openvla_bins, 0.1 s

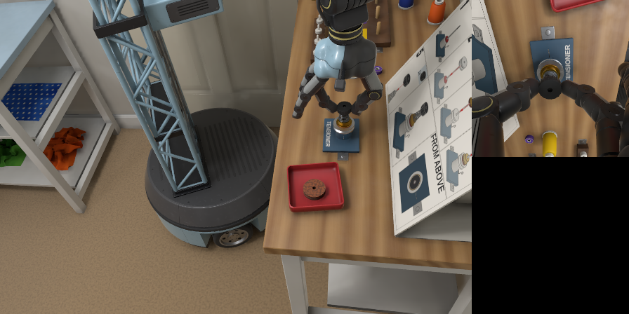R 230 -111 912, 18 62 76, -94 -12 32, 26, tips 0 -26 176, 30 95 177, 0 23 178, -30 95 175. Camera 767, -17 -62 -76

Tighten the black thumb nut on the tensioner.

128 128 128 135 152 157 18 128 128 128 128 128 128 128 128 128 128 128 128
